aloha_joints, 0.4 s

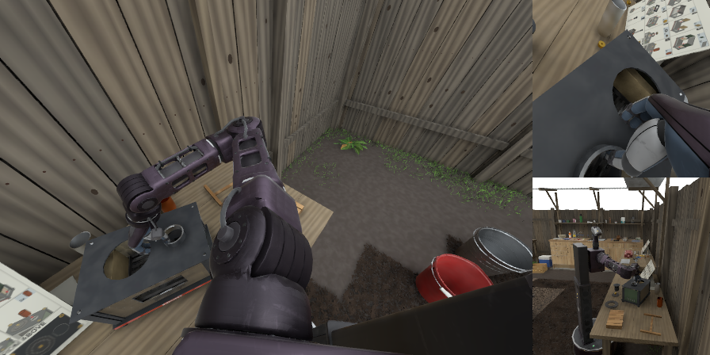R joints 50 80 -62 130 68 -68 20, 366 -267 894, -23 -20 -95, 83 46 -30, 21, tips 13 23 104, 21 59 104, 5 55 104, -9 36 47, -18 35 42. Torso joints 651. Base. Head -85 46. Camera 59 -85 1373, 6 -69 -72, -100 -9 0
[0.867, 1.399, -1.075, 2.269, 1.183, -1.187, 0.355, 0.26, 0.013, 0.023, 0.104, 0.021, 0.059, 0.104, 0.005, 0.055, 0.104, -0.009, 0.036, 0.047, -0.018, 0.035, 0.042, 0.651, 0.000, 0.000, 0.000, -1.484, 0.801]

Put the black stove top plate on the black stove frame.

[0.847, 1.399, -1.083, 2.267, 1.156, -1.157, 0.362, 0.07, 0.017, 0.050, 0.093, 0.018, 0.040, 0.098, 0.004, 0.046, 0.102, -0.009, 0.036, 0.046, -0.018, 0.035, 0.042, 0.651, 0.000, 0.000, 0.000, -1.483, 0.801]
